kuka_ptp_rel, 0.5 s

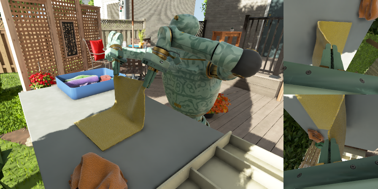R joints 113 48 -70 113 -108 81 126, 567 -98 1004, 36 57 -74, -90 0 -44, 3. L joints 128 39 -82 112 124 -112 20, 560 135 1005, 44 -7 -89, 90 1 44, 3. Torso joints 151. Base. Camera 975 620 1232, -58 -72 -39, -78 62 1

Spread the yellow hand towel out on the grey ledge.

R: PTP_REL {A1 -2.30, A2 1.27, A3 -3.62, A4 10.15, A5 -2.38, A6 4.88, A7 7.94}
R: GRIP(0.0)
L: PTP_REL {A1 -3.09, A2 3.23, A3 -3.28, A4 10.79, A5 3.01, A6 3.09, A7 5.76}
L: GRIP(0.4)
